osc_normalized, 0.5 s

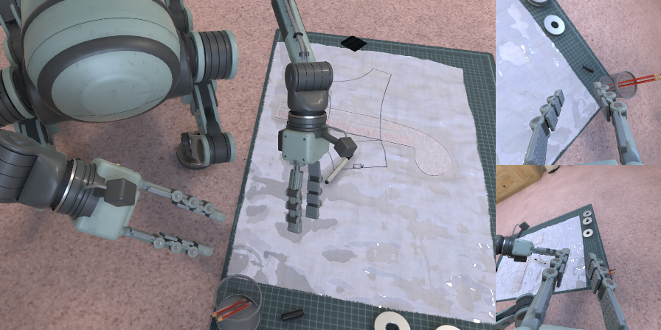R 551 67 313, 24 78 -58, 64 -58 -51, 34. L 485 262 150, 52 -15 -84, 48 -76 44, 56. Camera 860 14 850, -58 21 -79, 33 95 2

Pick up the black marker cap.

[-0.046, 0.101, -0.063, -0.015, 0.155, -0.158, 0.41, 0.232, -0.166, -0.189, 0.382, -0.097, -0.418, 0.03]
